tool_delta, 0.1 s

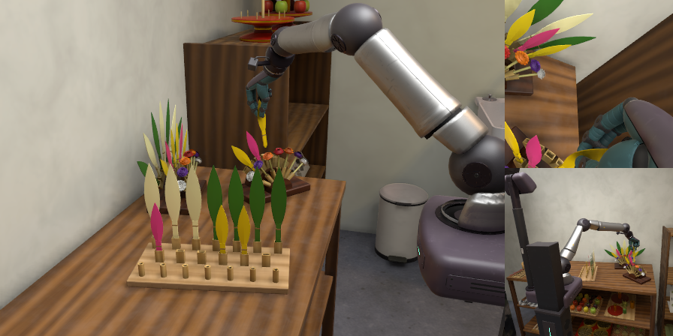R 23 360 1401, 12 99 4, -68 5 73, 0, tips 17 43 123, 21 56 123, 6 54 121, -10 40 67, -22 39 60. Base. Camera 619, 0 35 94, 100 1 0

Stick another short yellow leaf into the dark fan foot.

R500498522498499499500t501523489i499489495m500491494r500500500l500500500
